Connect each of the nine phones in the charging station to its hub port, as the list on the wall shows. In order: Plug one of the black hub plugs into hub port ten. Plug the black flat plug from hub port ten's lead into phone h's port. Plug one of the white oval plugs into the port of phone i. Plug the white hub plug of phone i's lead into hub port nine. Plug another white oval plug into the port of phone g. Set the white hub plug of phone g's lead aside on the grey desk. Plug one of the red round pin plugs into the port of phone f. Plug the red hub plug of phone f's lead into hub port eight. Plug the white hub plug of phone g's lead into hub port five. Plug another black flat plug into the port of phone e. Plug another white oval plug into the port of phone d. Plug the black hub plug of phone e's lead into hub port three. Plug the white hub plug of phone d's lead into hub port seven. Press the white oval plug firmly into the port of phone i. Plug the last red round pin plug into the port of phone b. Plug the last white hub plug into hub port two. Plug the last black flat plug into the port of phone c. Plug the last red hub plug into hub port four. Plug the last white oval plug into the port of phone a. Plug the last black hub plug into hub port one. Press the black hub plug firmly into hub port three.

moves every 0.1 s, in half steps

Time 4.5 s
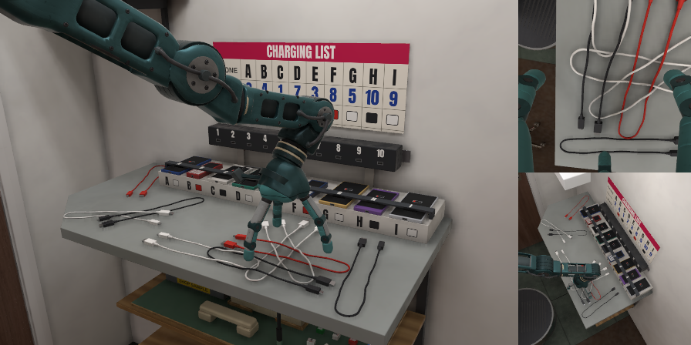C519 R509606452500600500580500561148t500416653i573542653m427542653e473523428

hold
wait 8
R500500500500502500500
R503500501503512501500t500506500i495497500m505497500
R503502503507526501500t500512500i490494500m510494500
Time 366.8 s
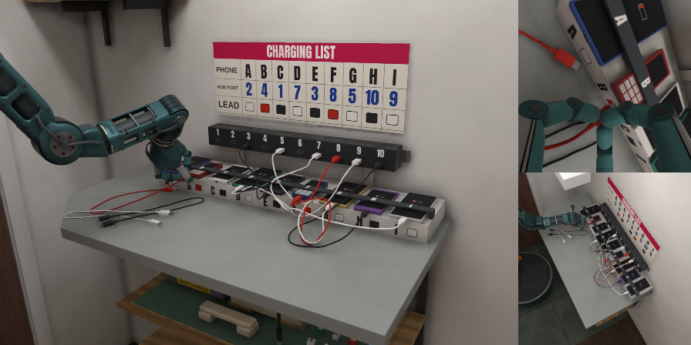C519 R446610557529581551595470494006t500485636i504502635m487508636e394563488

R502502505m512488487
R504500506503500499500m512488487
R505498504m512488487
R501498503m512488487
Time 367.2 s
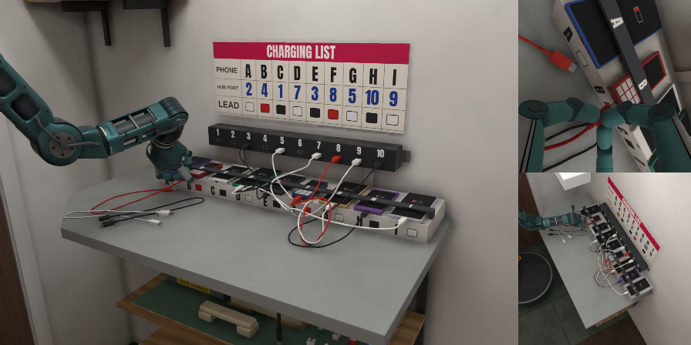C519 R447610559530579553595469493006t500485636i504502635m487508636e393563487

Rm512488487
R500502500m512488487
R501502503m512488487
R505500504m512488487
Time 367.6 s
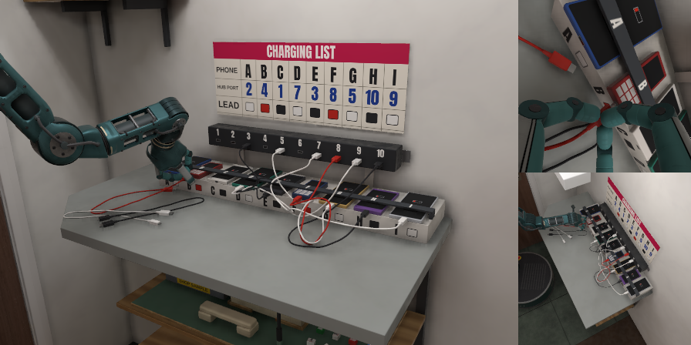C519 R447610559530579553595469493006t500485636i504502635m487508636e394563488

R504498506m512488488
R503500503m512488488
Ri496498496m512488489
R501500503t500512491i494497494m513487487
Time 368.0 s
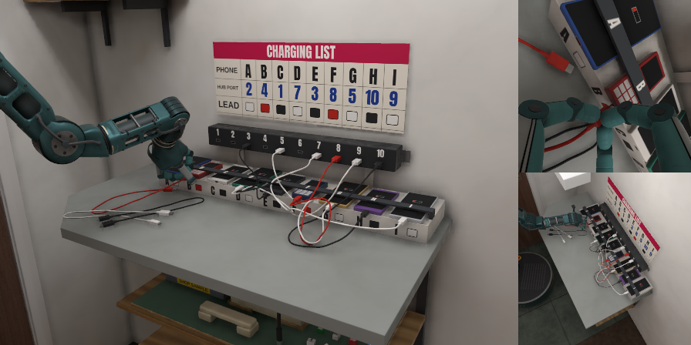C519 R448610559530579553595469493006t500485636i503502634m487508636e394562488

Rt500511492i496497495m512488488
Rt500510493i495497495m512489490
Rt500513490i494497494m516487485
Rt500516487i491495491m519485481
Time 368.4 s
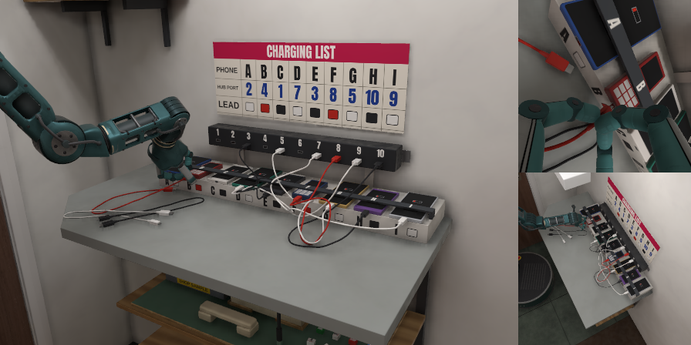C519 R448610559530579553595469493006t500485636i497498628m487508636e394562488

R500500504i493496493m520485481
R502500505t500516488i496498497m519485482
R505498509503500499500t500515488i500500501m518486482
R505498509510500493500m518486482
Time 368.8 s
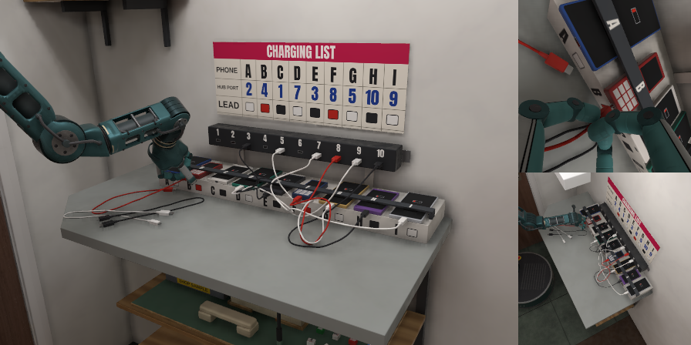C519 R448610560530579553595469493010t500486636i492495623m486508636e394562488

R505498509518500488500m518486483
R505498509524500484500m519486483
R506496511524500484500m519486483
R508496512521500487500m519486482
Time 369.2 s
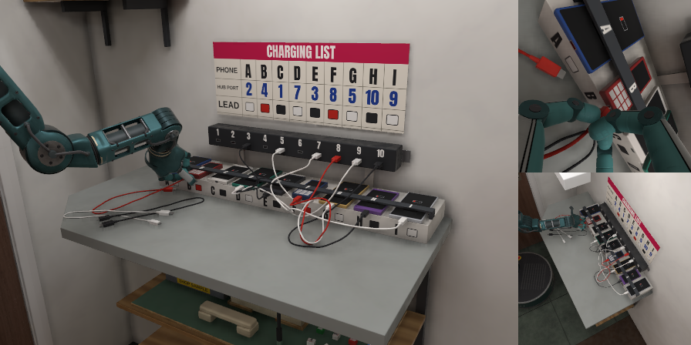C519 R448610560537568564592462488009t500486636i492496624m486508636e389566484

R510498513516500489500m519486482
Rm519486482
Rt500514489m519486482
Rm519486482
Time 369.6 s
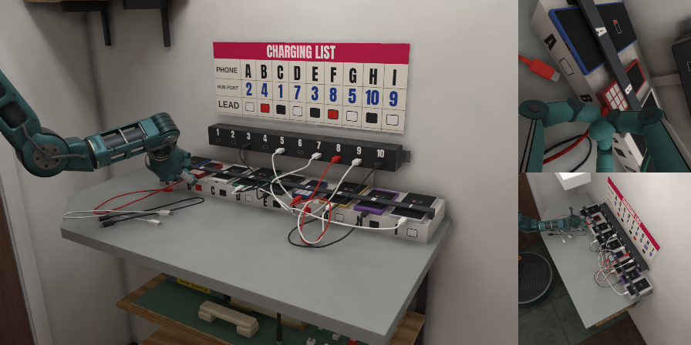C519 R449610561539562568590459485009t500486635i492496624m486508636e388567482

Rm519486482
Rm519486482
Rm519486482
Rt500511492m515489487
R502498505t500504497m506496496
R501498503t500499500m500500501
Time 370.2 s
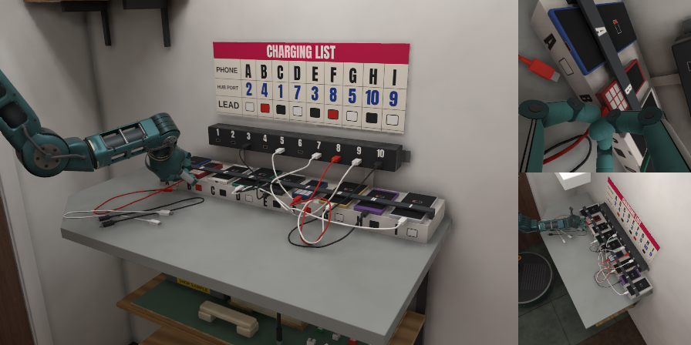C519 R449610561540562568590459485009t500486636i492496624m486508636e388567482

Rt500498500i501501500m499501500
Rt500498500i502501500m498501500
R500500500t500497500i503502501m497502500
R497500497t500495500i508505503m495503500
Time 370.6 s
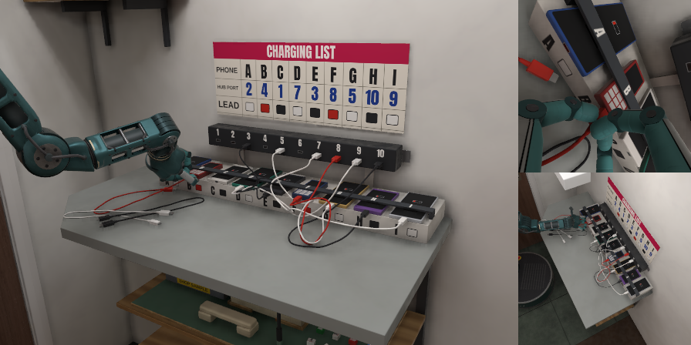C519 R449609562540561568590459485011t500483636i495497624m484509637e388567482

R496498494i516509508m496502500
R496496494t500499501i518510509m499501500
R497496497i515509508m501499500
Ri510506506m502499500
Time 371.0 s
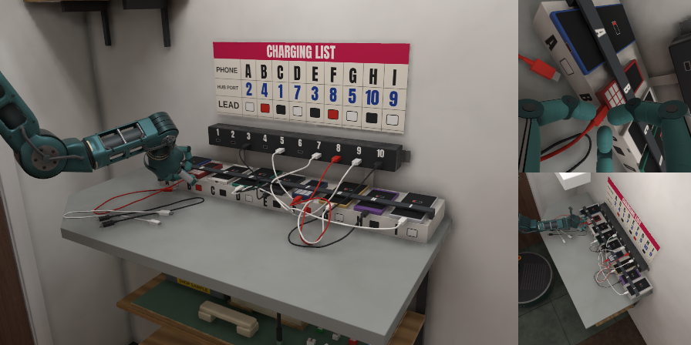C519 R448609561540561568590459485020t500481636i512507634m482510636e387567481

hold
hold
R499492497
R498482495
